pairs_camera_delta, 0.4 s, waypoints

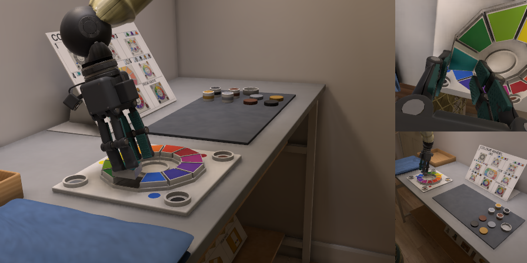R -120 43 788, 32 94 16, 41 -29 87, 43. Camera 343, -3 -95 -30

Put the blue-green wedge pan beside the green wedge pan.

position x=+3 y=+2 z=-1 rotation rx=+0.0 ry=+0.0 rz=+0.0 grip=-10
